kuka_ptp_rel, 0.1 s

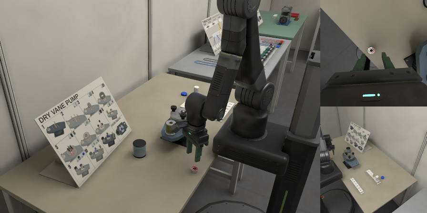R joints -74 36 126 -1 19 18, 200 252 82, 1 -1 -100, 84 -54 1, 48. Torso joints 525. Base. Camera -133 1116 799, 43 -76 -48, -87 -50 1

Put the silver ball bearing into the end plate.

PTP_REL {A1 -0.56, A2 1.53, A3 0.02, A4 -0.09, A5 -1.55, A6 0.66}
